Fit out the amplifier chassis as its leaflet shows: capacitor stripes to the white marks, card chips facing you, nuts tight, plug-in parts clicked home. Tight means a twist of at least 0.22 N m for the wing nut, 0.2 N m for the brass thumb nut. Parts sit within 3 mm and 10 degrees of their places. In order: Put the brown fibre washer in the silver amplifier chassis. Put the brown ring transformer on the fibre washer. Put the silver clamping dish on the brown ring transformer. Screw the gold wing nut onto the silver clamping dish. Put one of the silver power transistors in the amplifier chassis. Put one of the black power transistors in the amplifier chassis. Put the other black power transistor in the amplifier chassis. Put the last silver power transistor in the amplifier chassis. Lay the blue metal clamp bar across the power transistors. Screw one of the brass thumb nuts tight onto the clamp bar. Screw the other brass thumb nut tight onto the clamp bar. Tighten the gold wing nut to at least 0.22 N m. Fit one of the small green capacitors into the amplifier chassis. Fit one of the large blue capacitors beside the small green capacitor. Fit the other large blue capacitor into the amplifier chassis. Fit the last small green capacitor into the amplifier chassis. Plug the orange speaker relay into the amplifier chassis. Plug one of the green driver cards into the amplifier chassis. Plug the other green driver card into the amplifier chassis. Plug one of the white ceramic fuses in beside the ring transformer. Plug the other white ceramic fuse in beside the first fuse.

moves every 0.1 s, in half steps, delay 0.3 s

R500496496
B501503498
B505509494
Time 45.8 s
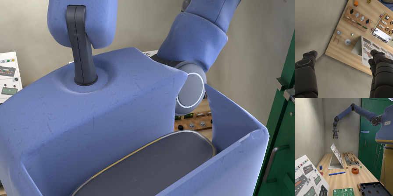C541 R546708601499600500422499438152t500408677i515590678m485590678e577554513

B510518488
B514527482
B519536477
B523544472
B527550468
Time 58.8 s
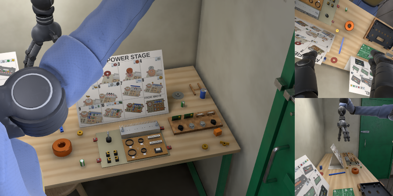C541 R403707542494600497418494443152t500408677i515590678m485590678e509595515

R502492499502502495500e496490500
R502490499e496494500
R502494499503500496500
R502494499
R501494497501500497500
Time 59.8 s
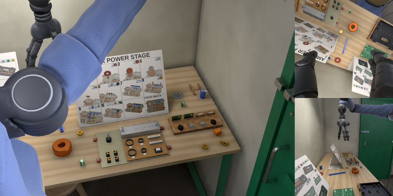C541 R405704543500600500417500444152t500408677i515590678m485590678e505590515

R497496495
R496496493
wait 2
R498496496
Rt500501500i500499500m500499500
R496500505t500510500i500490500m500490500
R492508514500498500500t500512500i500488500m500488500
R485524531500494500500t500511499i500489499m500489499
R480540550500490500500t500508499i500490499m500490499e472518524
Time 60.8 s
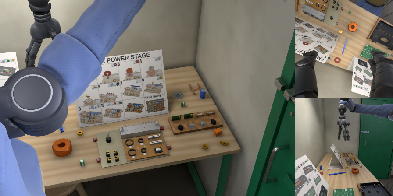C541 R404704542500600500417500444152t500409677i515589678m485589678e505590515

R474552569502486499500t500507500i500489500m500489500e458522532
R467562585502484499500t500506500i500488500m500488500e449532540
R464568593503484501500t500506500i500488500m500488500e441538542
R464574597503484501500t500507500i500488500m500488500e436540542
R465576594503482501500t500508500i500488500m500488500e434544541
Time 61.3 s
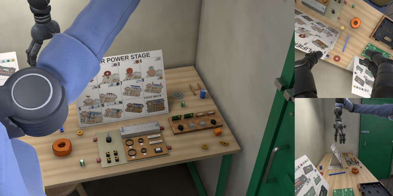C541 R400714555500600499422500437121t500426677i515570678m485570678e495595523

R466580592503482501500t500508500i500488500m500488500e433548539
R468586586504484500500t500509500i500488500m500488500e432554538
R469594581505486502500t500509500i500495500m500495500e431562536
R474602569505488502500t500510500i500495500m500495500e438568532
R479610557503490501500t500510500e440574528
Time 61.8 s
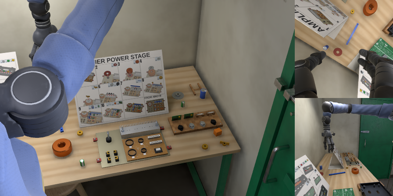C541 R391735580501600498433499426092t500437677i515551678m485551678e476606534

R483614544503492501500t500510500
R487618530504494500500t500502500i500496500m500496500
R494610517505496502500t500501500i500499500m500499500
R497596506t500502500i500499500m500499500e475566509
R501572502i500501500m500501500e482552505
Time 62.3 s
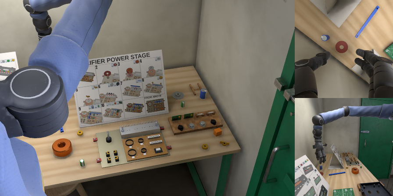C541 R385763597501600498440499420071t500452677i515545678m485545678e460624541

R499550498
R501528497
R498508496e504528500
hold
hold
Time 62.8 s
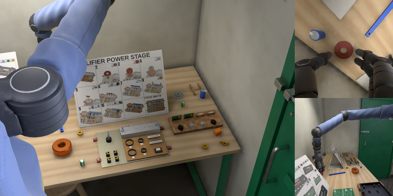C541 R384784599500600500441500419068t500453677i515544678m485544678e456635542

hold
hold
R498510496499500498500
R500520496
R500522496
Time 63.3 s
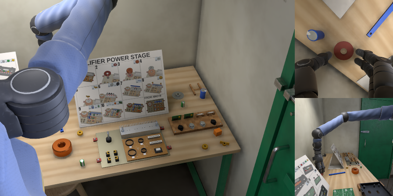C541 R384785598500600501441500419068t500454677i515544678m485544678e457637542

R502514499
R501512497
R499510498
R498510496
R499508498
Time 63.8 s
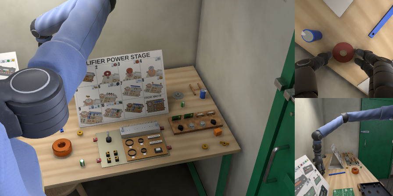C541 R384789598500600500441500419068t500454677i515544678m485544678e456641542

hold
R499502498
hold
hold
Rt500508500i500492500m500492500
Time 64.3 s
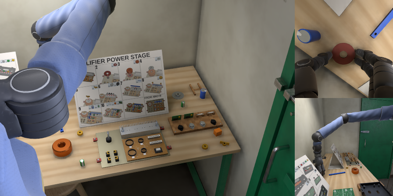C541 R384792598500600500441500419068t500454677i515544678m485544678e455642542

R499502498502502499500t500512500i500488500m500488500
Rt500512500i500488500
Rt500513500i500488500m500488500
Rt500504500i500497500m500499500
Rt500503498i500498499m500498499
R503504496t500508497i500495498m500494498
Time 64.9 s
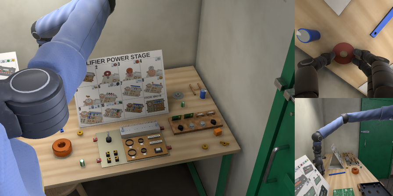C541 R384791598500600500441500419048t500465677i515535678m485535678e455642542

R502502495t500511496i500492498m500491498
R502494487t500511497
R502486474
R498474451500498500500
R496462431
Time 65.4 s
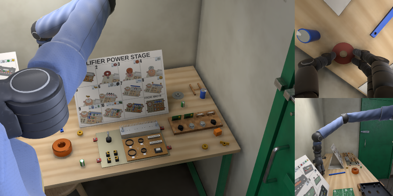C541 R384791598500600500441500419048t500465676i515536678m485535678e456642542

R494452410
R494444398
R501440390e540456490
R512440389e545454487
R526442390e558464482
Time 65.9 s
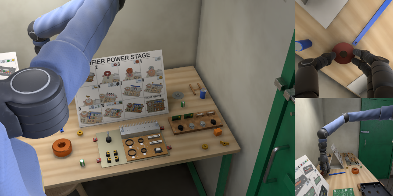C541 R384782579500600501441500419048t500465676i515536678m485535678e467635540

R541448388e565474478
R558456393e576476472
R570464400e586482466
R584474408e594490460
R593480417e598494453
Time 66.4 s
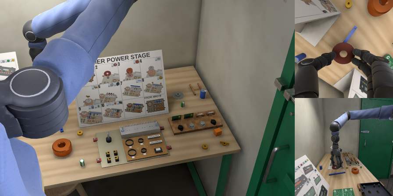C541 R392768551500600501441501419048t500465676i515536678m485535678e483624534

R602490424
R607498430499500498500
R611504441
R616512450e608518422
R617520463e607516416
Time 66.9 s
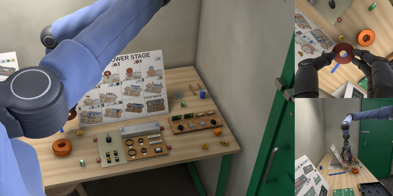C541 R417764530500600501441500419048t500465676i515536678m485535678e510623521

R611524473e602526412
R597524481e595546411
R581522485499500498500
R558518489e558550439
R534514491e539544456
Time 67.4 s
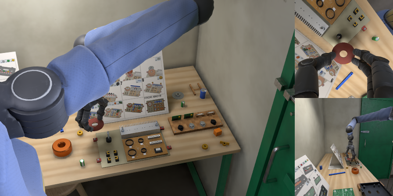C541 R446770522500600500441500419048t500465676i515536678m485535678e537630499

Re519526476
hold
R496496497
R500498496
hold
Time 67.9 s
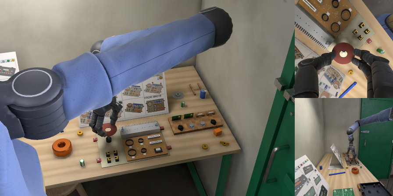C541 R455773520500600500441500419048t500465676i515536678m485535678e546638490

R498502496
R496508497499500498500
R496516497
R498524496
R500528496
